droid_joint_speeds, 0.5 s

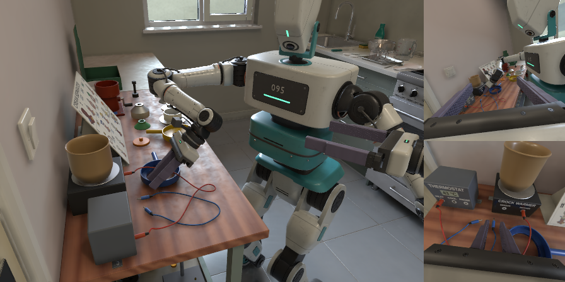R joints 87 31 -98 118 -138 100 111, 524 -161 63, 65 -29 -71, -41 -91 0, 30. L joints 10 50 34 113 -41 90 -45, 332 255 319, 12 -99 -7, -99 -12 -9, 128. Torso joints 298. Base. Camera 911 507 616, -61 -64 -48, -73 68 1

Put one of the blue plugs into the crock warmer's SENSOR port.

[-0.06, 0.01, -0.04, -0.07, -0.08, -0.08, -0.01, 0.80, 0.00, 0.00, 0.00, 0.00, 0.00, 0.00, 0.00, 0.00, 0.000, 0.000, 0.000, 0.000]
